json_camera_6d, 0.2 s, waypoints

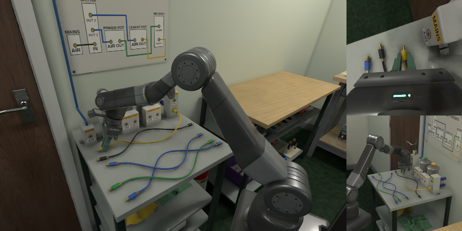R -295 136 853, -37 88 31, -41 -45 79, 13. Camera 1398, 4 -87 -48
{"arm": {"position": [-0.295, 0.136, 0.853], "rotation": [-0.832, -0.166, -0.530, -0.413, -0.452, 0.790], "gripper": 0.013}}

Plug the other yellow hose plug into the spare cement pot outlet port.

{"arm": {"position": [-0.285, 0.105, 0.837], "rotation": [-0.854, -0.199, -0.481, -0.350, -0.463, 0.814], "gripper": 0.000}}
